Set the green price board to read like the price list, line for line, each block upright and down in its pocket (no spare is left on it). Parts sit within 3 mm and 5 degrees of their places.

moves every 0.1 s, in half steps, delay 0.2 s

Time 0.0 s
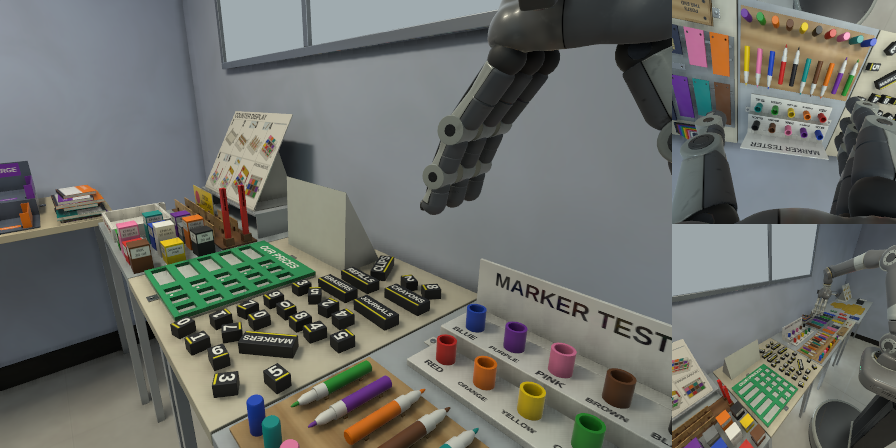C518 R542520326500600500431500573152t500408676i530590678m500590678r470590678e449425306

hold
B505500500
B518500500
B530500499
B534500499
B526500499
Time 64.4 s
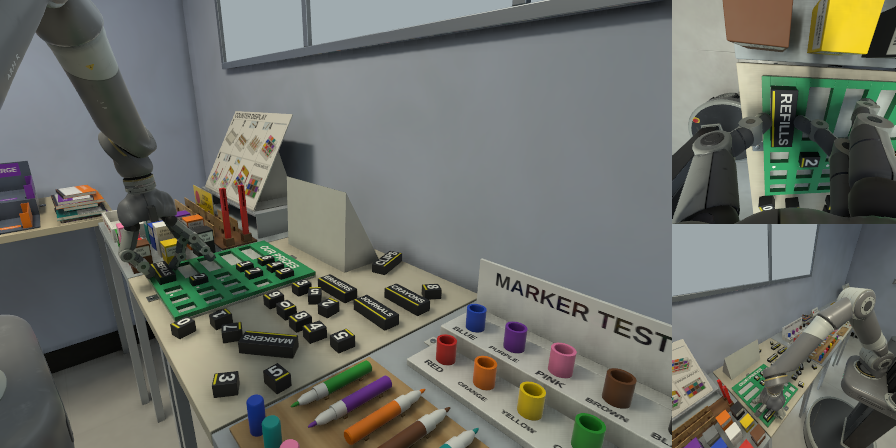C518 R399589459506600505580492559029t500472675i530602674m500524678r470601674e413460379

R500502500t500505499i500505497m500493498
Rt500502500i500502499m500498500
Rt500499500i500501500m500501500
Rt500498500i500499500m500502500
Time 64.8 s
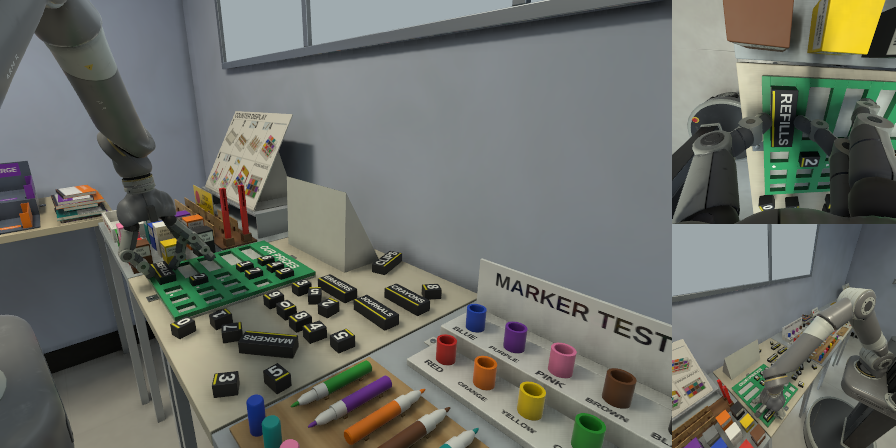C518 R399589459506600505580492559029t500471675i530602674m500524678r470601674e413460379

R500494500t500497500m500503500
R502488499500502500500t500495500m500504500
R507476496500506500500t500494500i500512493m500507500r500512493
R519466493500514500500t500496500i500516489m500506500r500514491
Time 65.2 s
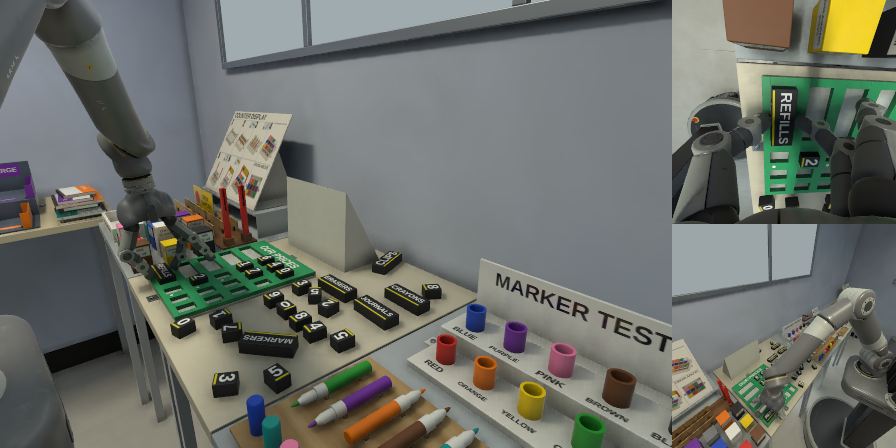C518 R399588459506600505580492559034t500469676i530601674m500527678r470601674e413459378

R548476484500534500500r500512492
R576492476500554500500t500499500i500506496m500502500r500509493
R599500473500570500500i500512490r500510492
R613500466498582501500m500501500r500509492
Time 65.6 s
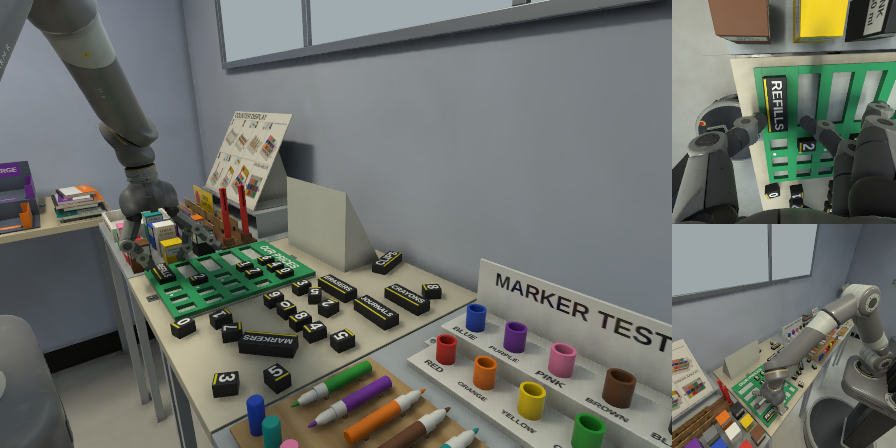C518 R404583457507600504588492547045t500465676i530612667m500533678r470613667e413457375

R618500463498586501500
R619500465500584500500r500504497
R618500466500584500500
R617500464499584498500i500501499
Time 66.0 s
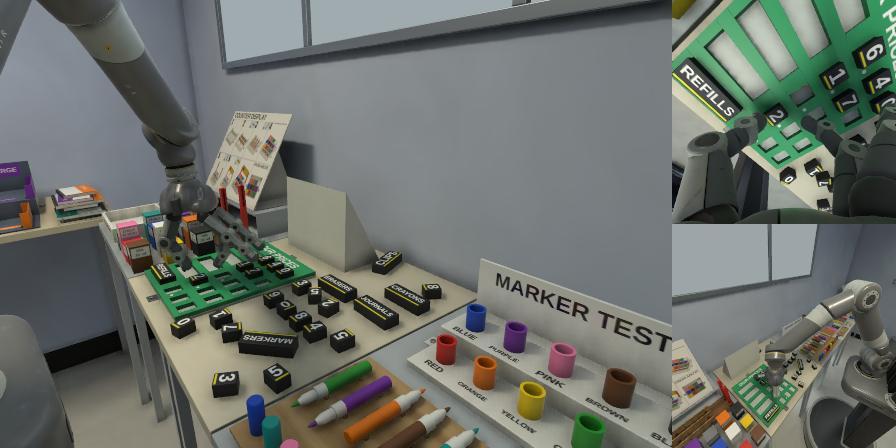C518 R432583449507600499598493481046t500464676i530623658m500534678r470623658e419454371

R618500463499584498500
R619500465500584500500
R619500465500584500500e540512508
R618500466499582498500e541516510
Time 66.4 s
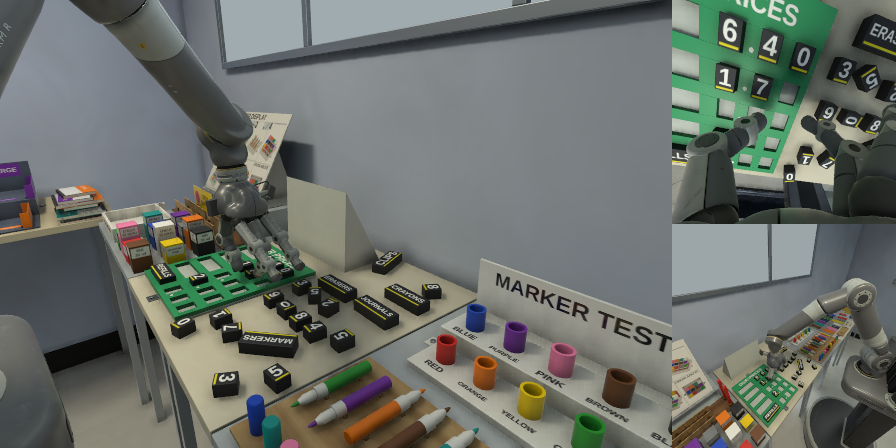C518 R458583441505600495565493425046t500464676i530624657m500534678r470625657e425456371

R599500469497570499500
R574500477500554500500
R549510486500534500500
R527518491500518500500
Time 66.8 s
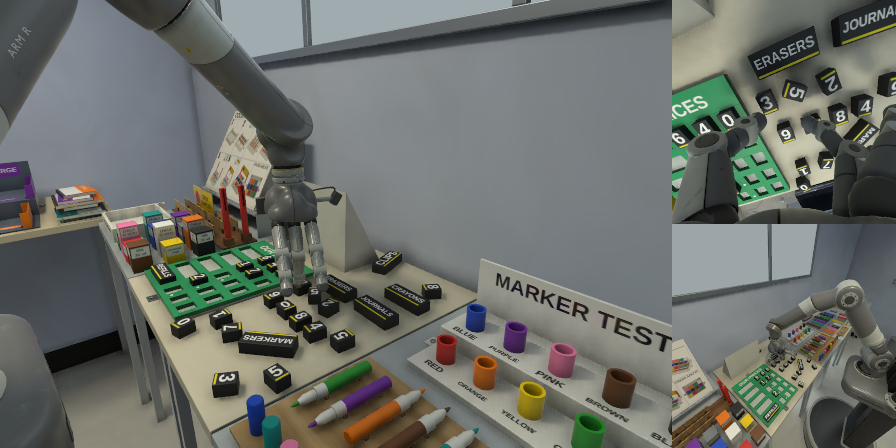C518 R481583434501600492513492401046t500464676i530625657m500534678r470625657e433459373

R512514496
hold
hold
hold
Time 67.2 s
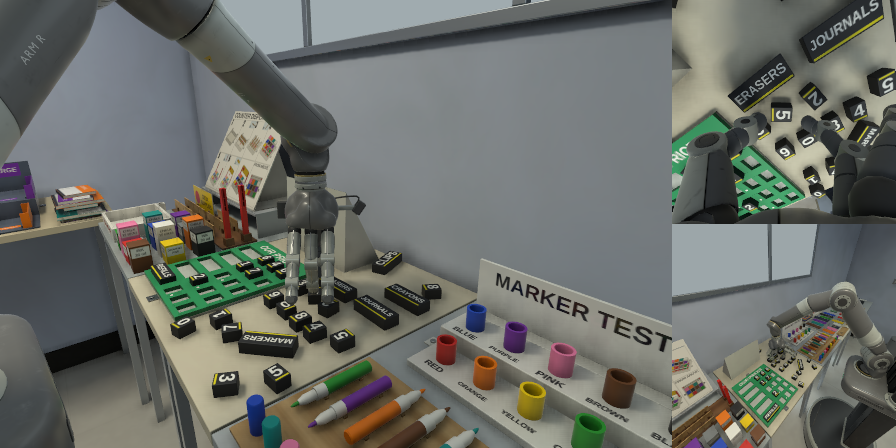C518 R487586432499600492500492400046t500464676i530625657m500534678r470625657e435461375

R500514500t500504500m500495500
R499528498500502500500t500505500
R499528498m500495500
R500518500t500505500m500495500
